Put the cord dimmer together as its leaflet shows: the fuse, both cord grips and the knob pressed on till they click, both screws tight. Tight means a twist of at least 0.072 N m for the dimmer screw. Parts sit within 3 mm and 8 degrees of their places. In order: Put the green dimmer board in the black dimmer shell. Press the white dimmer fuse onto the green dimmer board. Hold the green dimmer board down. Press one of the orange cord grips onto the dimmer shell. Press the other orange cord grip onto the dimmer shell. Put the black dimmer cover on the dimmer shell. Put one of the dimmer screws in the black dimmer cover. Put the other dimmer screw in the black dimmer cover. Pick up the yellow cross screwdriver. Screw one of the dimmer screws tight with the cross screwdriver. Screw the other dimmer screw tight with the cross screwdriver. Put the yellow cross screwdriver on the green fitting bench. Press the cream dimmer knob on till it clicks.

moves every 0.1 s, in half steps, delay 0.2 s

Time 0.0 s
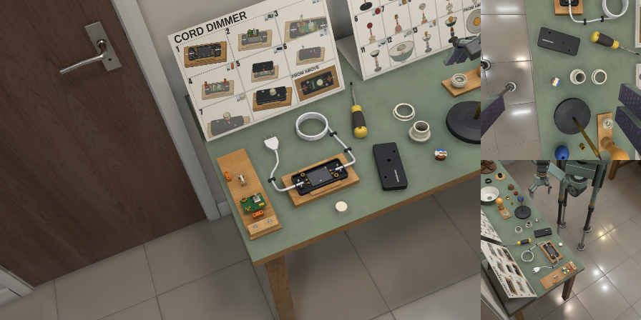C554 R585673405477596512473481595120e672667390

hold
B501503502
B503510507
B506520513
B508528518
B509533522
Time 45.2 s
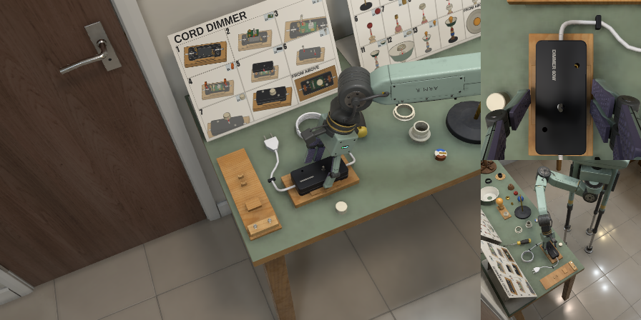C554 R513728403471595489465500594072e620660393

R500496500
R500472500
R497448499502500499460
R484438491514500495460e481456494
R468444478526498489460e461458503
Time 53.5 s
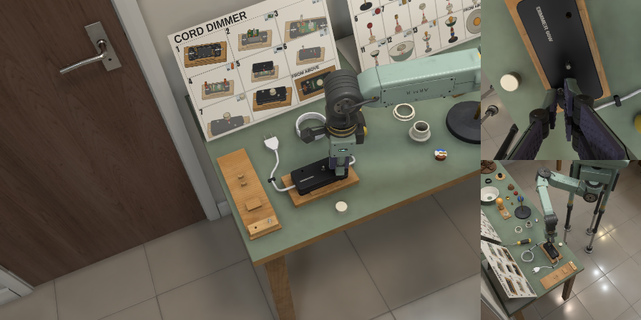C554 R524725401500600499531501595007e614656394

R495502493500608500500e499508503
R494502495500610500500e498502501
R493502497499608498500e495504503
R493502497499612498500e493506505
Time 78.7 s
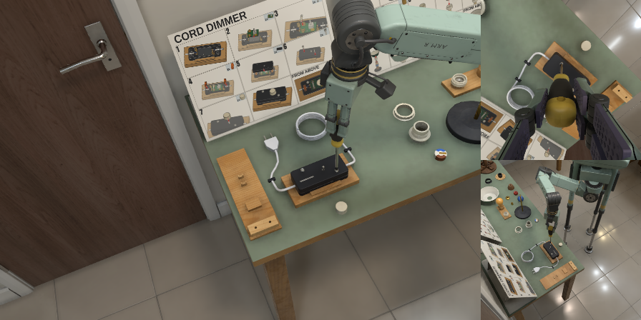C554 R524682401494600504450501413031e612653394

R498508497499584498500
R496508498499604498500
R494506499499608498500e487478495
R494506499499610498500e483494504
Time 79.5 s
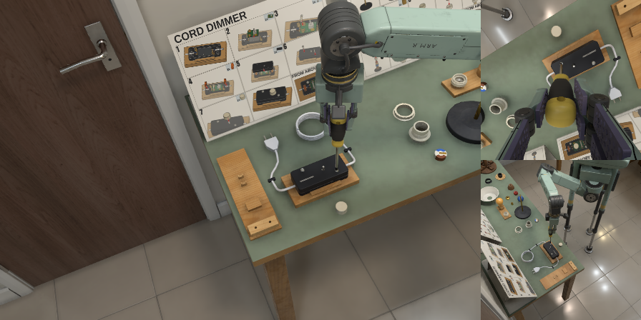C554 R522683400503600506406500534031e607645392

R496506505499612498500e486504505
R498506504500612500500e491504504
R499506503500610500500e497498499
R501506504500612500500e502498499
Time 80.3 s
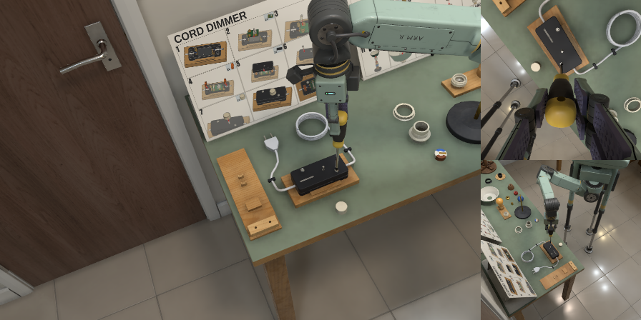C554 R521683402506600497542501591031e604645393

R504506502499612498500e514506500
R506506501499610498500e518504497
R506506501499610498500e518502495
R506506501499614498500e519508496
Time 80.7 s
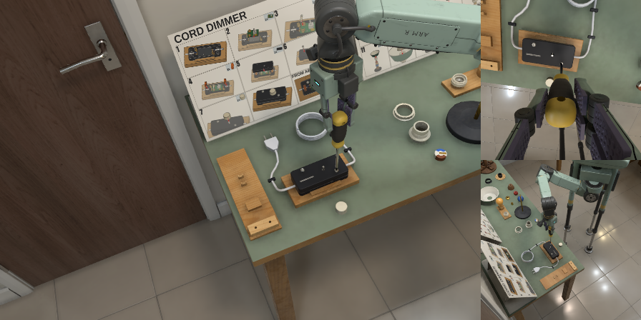C554 R522683403500600494598501520031e607646392

R504506499499612498500e518504495
R506506498499612498500e519506496
R505506497499612498500e518508497
R504506495499608498500e515500494
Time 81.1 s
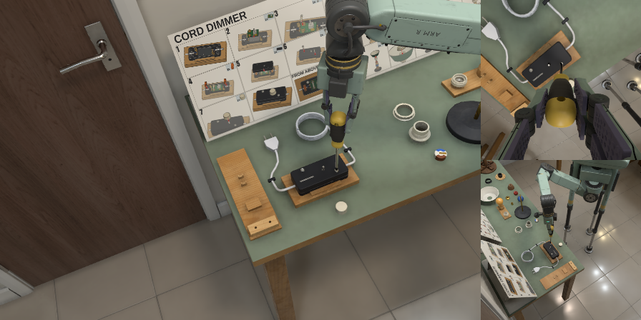C554 R523683402495600495581501441031e612646391

R502506496499594498500e511490492
R502506496499574498500e508492494
R502506499497544499500
hold
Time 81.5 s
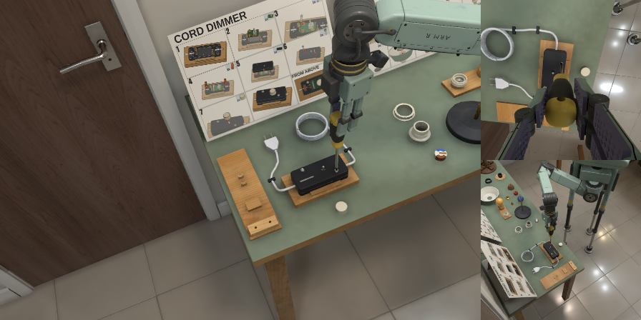C554 R524683402493600499535501406031e614645390

R500506500499502498500
hold
hold
R500498500e496508505
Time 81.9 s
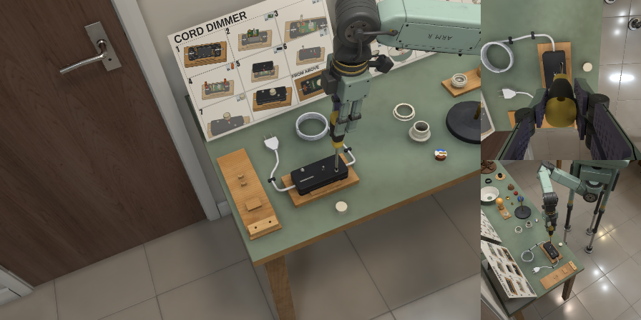C554 R524683402493600499529501404031e615645389

R500492500499496498500e491514508
R500492500499472498500e489520512
R498496501500442500500
R496498505500412500500
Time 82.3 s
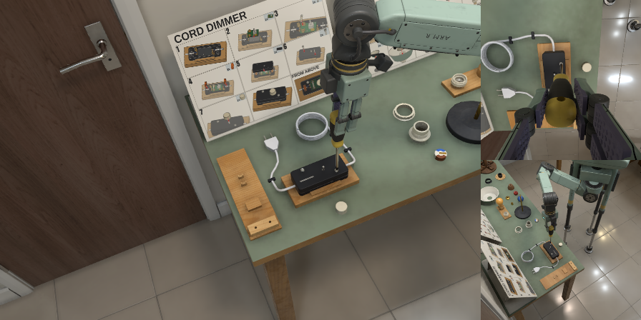C554 R524681402494600498542500409031e613648391

R496500505500394500500e481520515
R495500503500388500500e485500506
R496500501500384500500e486482497
R496500501500384500500e484490501
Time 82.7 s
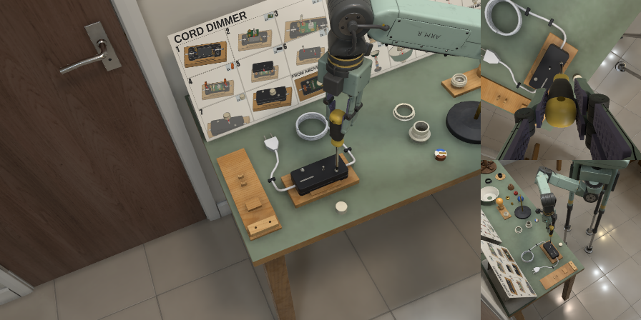C554 R523682403497600494590500456031e609651394

R494500499499384503500e484492501
R494500499499386503500e483488500
R496498498500386500500e484492501
R495500496500386500500e481496504
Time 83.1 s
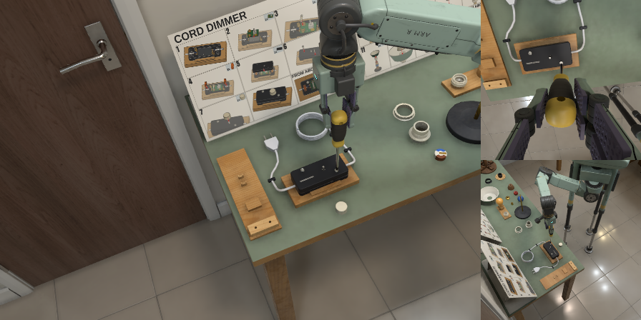C554 R522682402502600493592501540031e606649394

R495500496500384500500e487498502
R498500497501382502500e495490496
R499498496501386502500e497496499
R501500494500384500500e502496499
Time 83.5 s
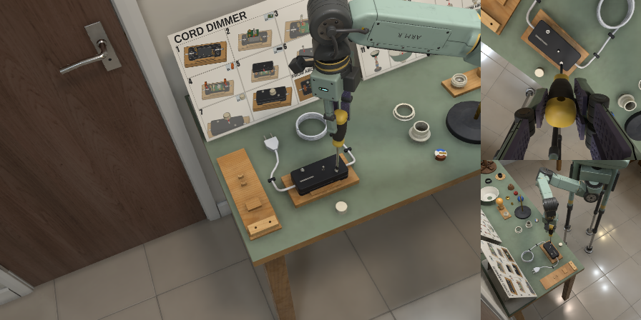C554 R521682402506600498529501596031e603648394

R500500493497386499500e503502501
R501500494497384499500e508498497
R502500496500382500500e510502498
R505500497501384502500e518498495
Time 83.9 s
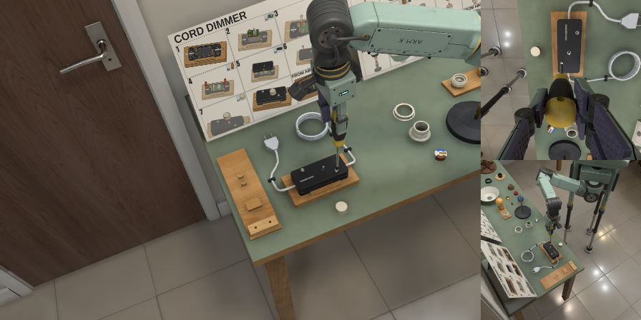C554 R521682400506600502446501584031e604648394

R505498497500384500500e519510499
R506498498500384500500e518506497
R504500499499388498500e516508499
R504500499500402500500e518500495
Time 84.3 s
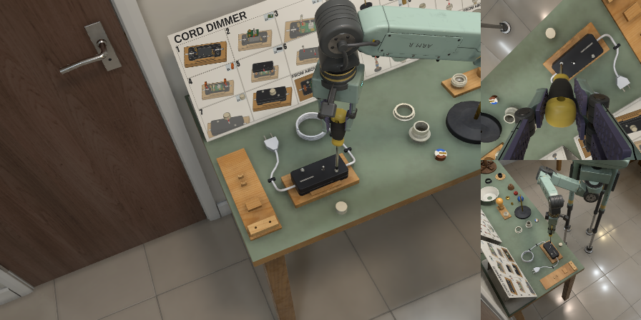C554 R522682400501600507400501503031e607649393

R503502501500424500500e515504497
R503506501500458500500
R501510502500490500500
R500510500500524500500
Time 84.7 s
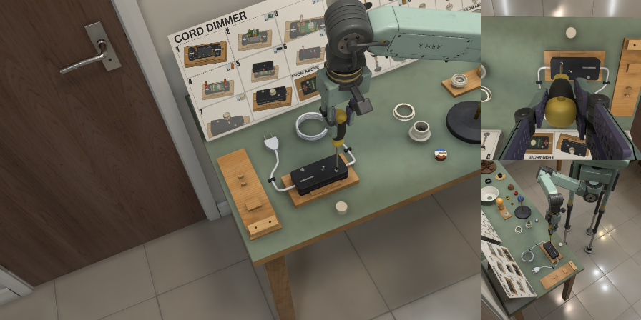C554 R523682400498600507409501459031e610650393

R497508499499554498500
R494506499499582498500
R496508501499602498500e488482496
R496508501500606500500e485498503
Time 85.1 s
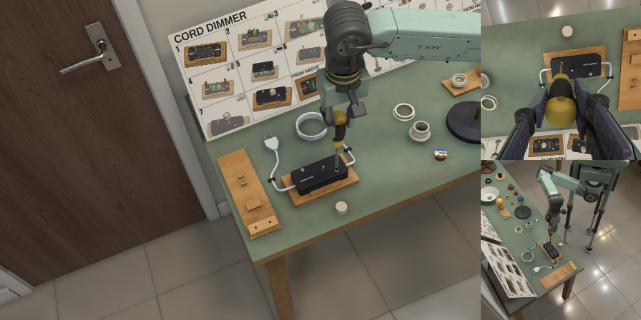C554 R522683400501600507400501503031e609646392

R495508503497610499500e483504507
R495508503499610498500e483504507
R497508502500610500500e487504506
R498508504500612500500e492502503
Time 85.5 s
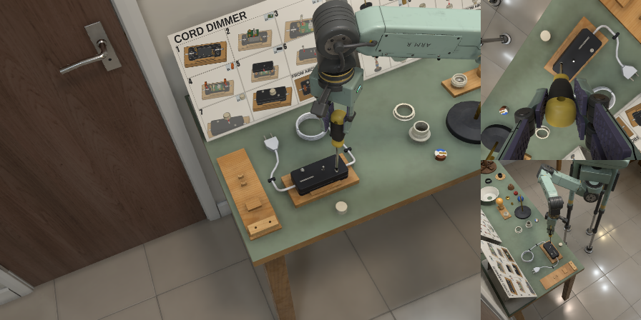C554 R521683400505600505426501567031e606645392

R499508506499610498500e494502502
R499508506499608498500e497506502
R501508504500610500500e502508503
R502508503500610500500e506502501
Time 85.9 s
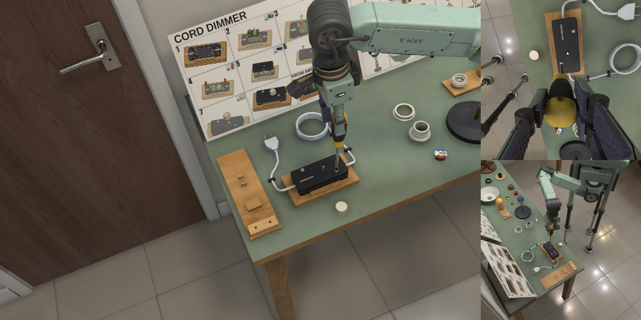C554 R521683401507600500498501600031e604645393

R503508505499610498500e509502499
R503508505499610498500e510506500
R502508503499608498500e512506499
R504508502499610498500e516508499
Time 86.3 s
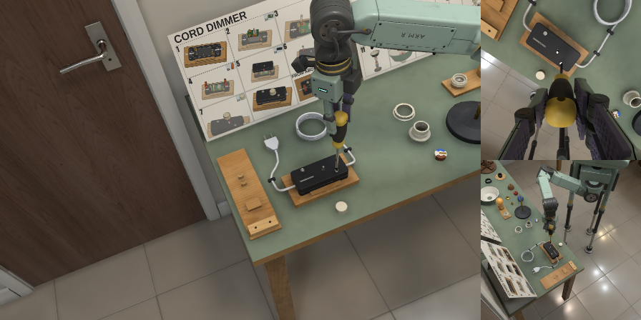C554 R522683402504600495571501570031e606645392

R506508501499612498500e519506496
R506508501499610498500e516508499
R504508499499612498500e519504496
R504508499499610498500e519506496
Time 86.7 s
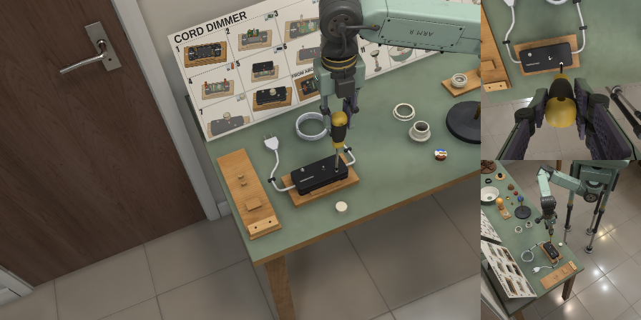C554 R523683403499600493600501497031e609646392

R505508497499610498500e520500494
R505508497499612498500e515502494
R502508496499606498500e513498494
R502508496499592498500e508496494
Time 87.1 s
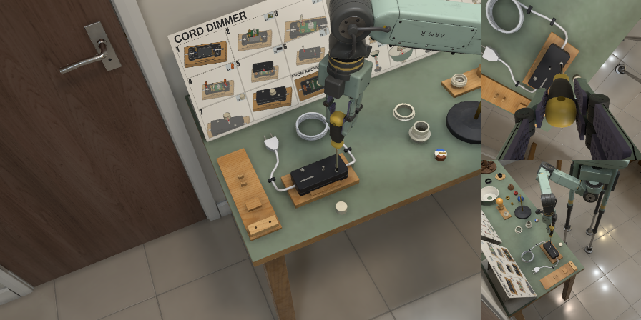C554 R524683402494600497567501426031e613646390

R501508497499572498500e505496497
R502508499499542498500e503502501
Re500500500
R500508500499504498500
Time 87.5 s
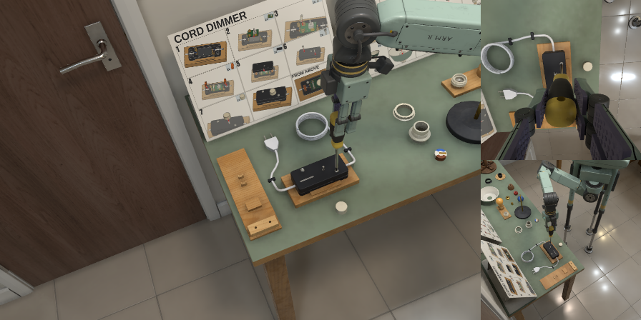C554 R524683401493600500521501402031e615645389

hold
R500506500
R500500500e496508505
R500492500499496498500e494514509
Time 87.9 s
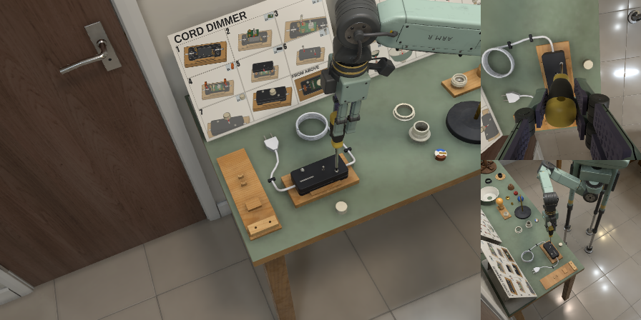C554 R524683402493600500520501402031e615645389

R500492500499472498500e490520514
R499496503500442500500e488528518
R498500504500414500500e485528517
R498500504500396500500e482518513
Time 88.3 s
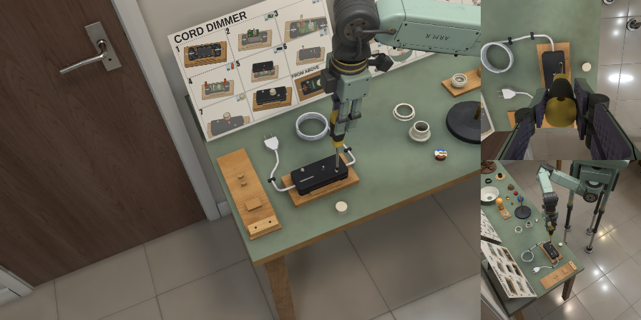C554 R524682402494600498541501409031e613649392

R495498503500386500500e483504507
R494498502500384500500e483486500
R496500501500382500500e482490503
R496500501501386502500e484492501
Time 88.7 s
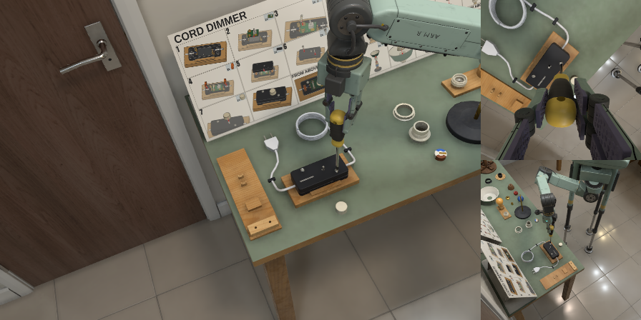C554 R523682402498600493597500477031e609650394

R493500500499382503500e482492503
R494500499500384500500e482494503
R496500498500386500500e484488499
R497500495500386500500e488496501
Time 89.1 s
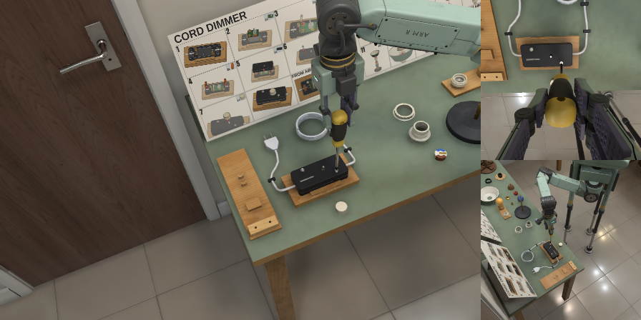C554 R522682402504600494580500560031e605649394

R497498495500382500500e493494500
R497500495500382500500e494498502
R499500496498384501500e499492496
R501500494498384501500e502500499
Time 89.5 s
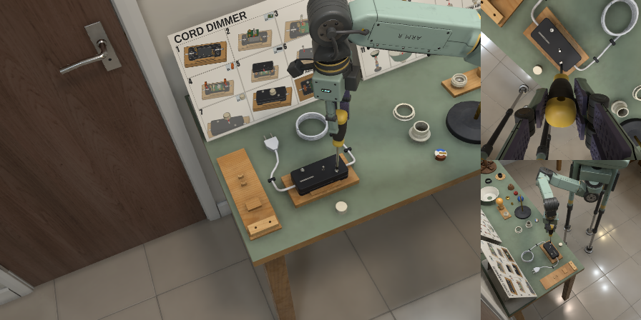C554 R521682401507600499507500600031e603648394

R503498493500382500500e508496497
R501500494500386500500e510506500
R504500495500386500500e514500495
R505500497498384501500e514510500
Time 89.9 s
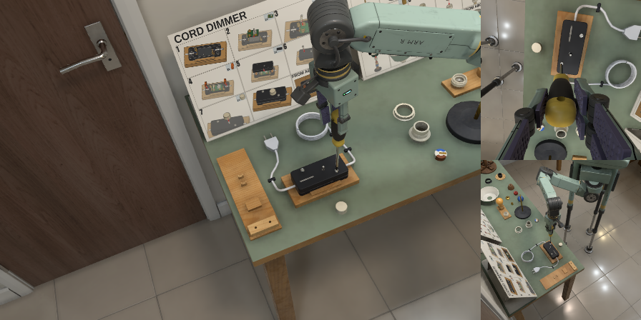C554 R521682400505600505428501569031e604648394

R506498498498384501500e519504496
R504500499500388500500e516508499
R504500499500404500500e520498494
R503502501500428500500
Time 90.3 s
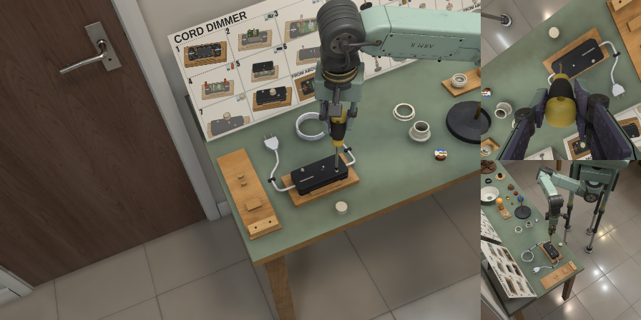C554 R522682400501600507400500501031e608649393

R503506501500460500500
R500510500500490500500
R500512500499526498500e501486494
R498512501499558498500
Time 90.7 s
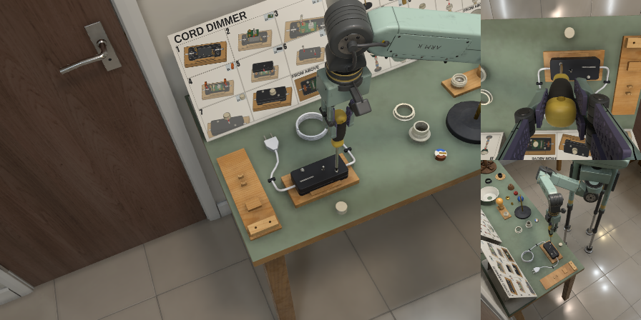C554 R523682400498600506405500468031e610650393

R496512501499586498500e493474490
R494512502501608497500e483488500
R495512503501616497500e481496504
R496512505499618498500e483500504
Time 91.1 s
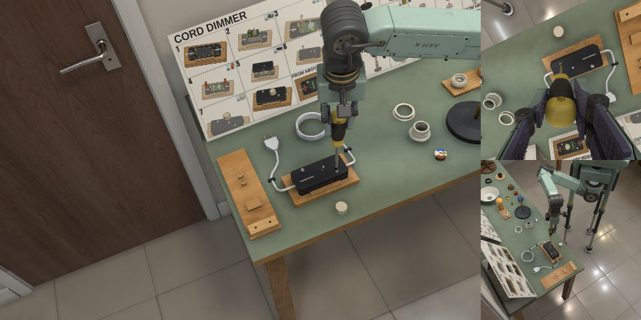C554 R522682400503600506407500536031e608645392

R498512504499618498500e486504505
R498512504499618498500e489504505
R499512506499618498500e492506506
R499514506498618497500e495504503
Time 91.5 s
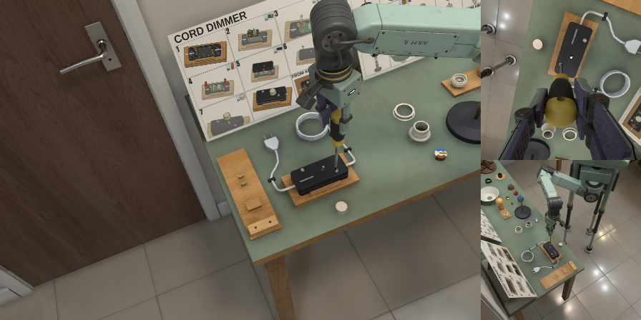C554 R521682401505600503456500590031e605645392

R501512504498618497500e499506503
R503512505499620498500e506506501
R505512504497618499500e510508500
R505514504497618499500e512506499
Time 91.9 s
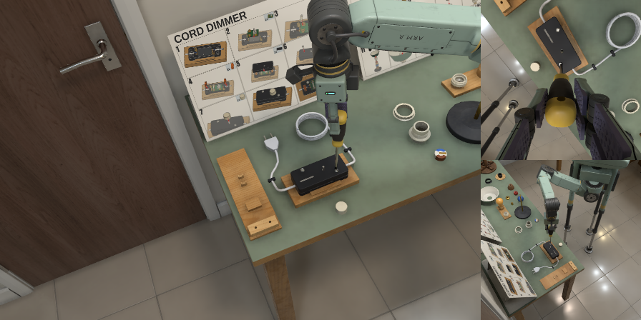C554 R521682402505600498541500591031e604645392

R504512502496618498500e514508500
R504512502497618499500e516510501
R504512502497618499500e520508498
R504512499499620498500e522510497
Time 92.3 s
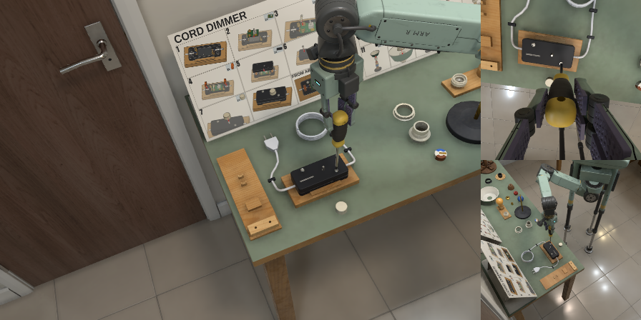C554 R522682402501600494596501529031e607645392

R503512498499620498500e522512497
R504512499499618498500e524508496
R503512498497618499500e520508498
R503512498500616500500e519498492
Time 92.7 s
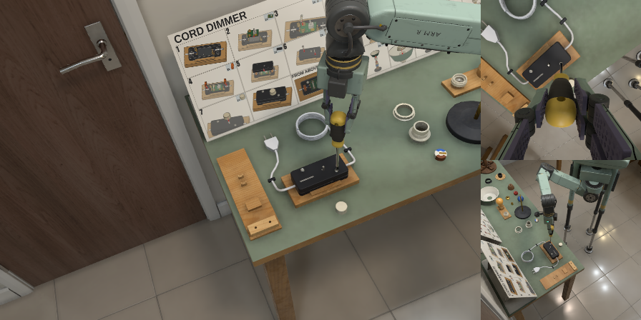C554 R523682402496600495584501446031e612646391

R502512496499598498500e514496493
R501512497499580498500e509506499
R502506499499544498500e501508504
R502506499499516498500
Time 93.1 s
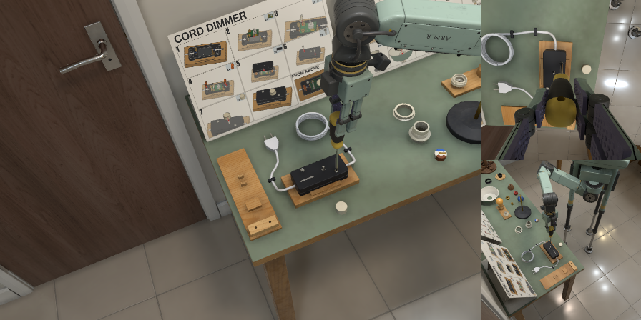C554 R524683402493600500523501403031e615646390

hold
hold
R500500500
R500494500499496498500
R500492500499472498500
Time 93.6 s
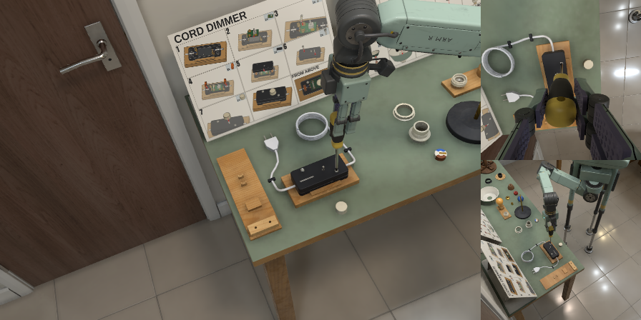C554 R524683402492600500520501402031e615646390

R501494502499444498500
R498498504500416500500
R496500505500394500500e481522515
R495502503500386500500e481512511
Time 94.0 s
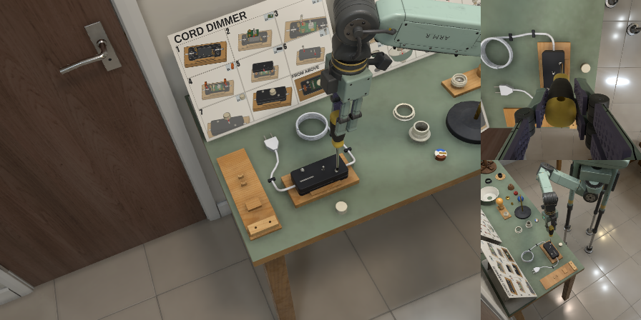C554 R524682402494600496556500417031e612650393

R495500503500384500500e482498505
R494500502500384500500e484484499
R496500501501384502500e484490501
R494500499501384502500e484492501
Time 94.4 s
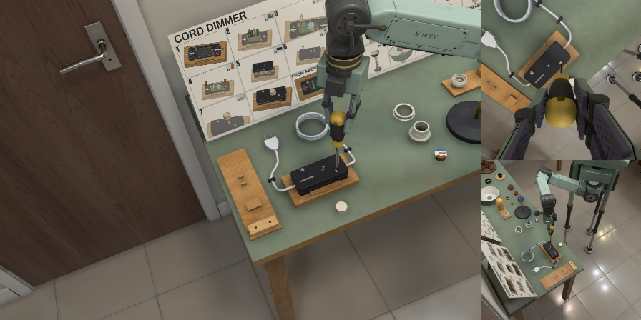C554 R523682403498600493598500478031e608650394

R494500499500384500500e482500505
R495498496500382500500e484492501
R497500495498386501500e492492498
R497500495500386500500e493490497
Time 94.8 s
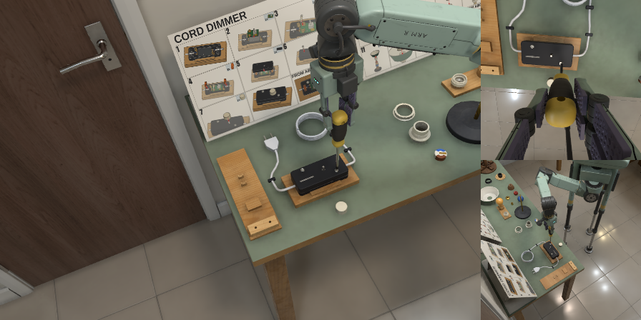C554 R522682402504600494580500561031e604649394

R497500495500382500500e493498500
R499498496500386500500e499496498
R501500494498384501500e507492495
R503500493498382501500e508498497
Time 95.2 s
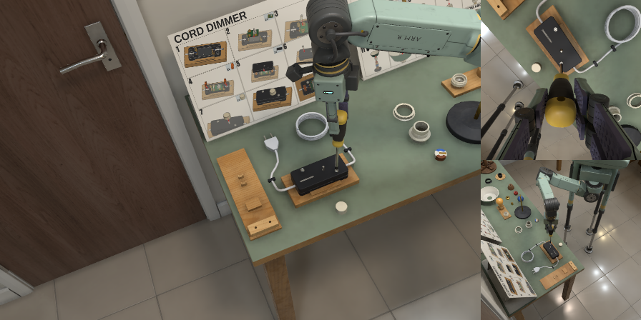C554 R521682401507600500496500600031e603648394

R504500495500384500500e510500498
R503500498500384500500e512506499
R503498498500386500500e515504497
R505500497500384500500e516510499
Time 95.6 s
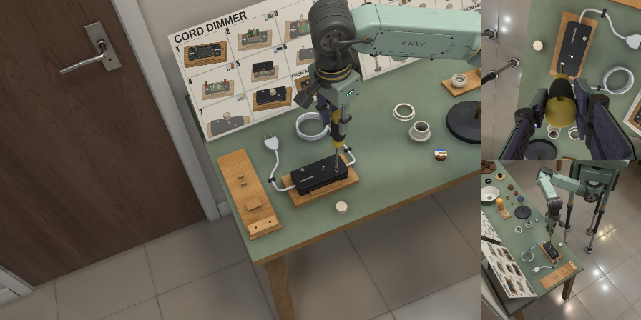C554 R522682400505600505421501561031e605648394

R506498498500390500500e519508499
R504500499498402501500e518504497
R503500501500424500500
R503506501500456500500
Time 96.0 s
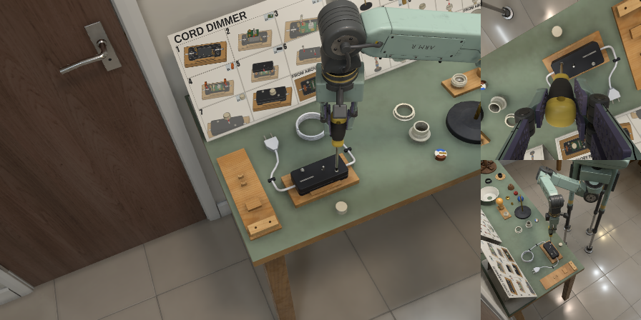C554 R523682400500600507400500493031e609649393

R500512500499490498500
R500512500499528498500
R497514499499558498500
R496514501499588498500
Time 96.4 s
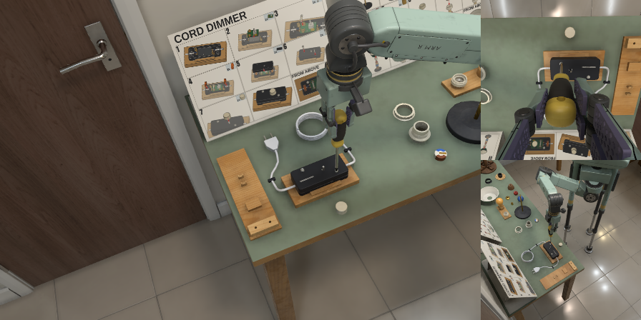C554 R523682400498600507403500475031e609650394

R494514502499608498500e487474492
R495514503499616498500e484492501
R495514503499618498500e483504507
R498514504499620498500e485504506
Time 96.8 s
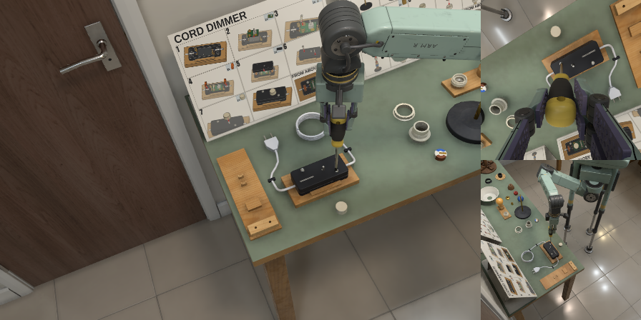C554 R522682400503600506410500545031e607645392

R498514504499618498500e489506505
R499514506499618498500e492504503
R499514506499620498500e495504503
R502514506499620498500e501504502
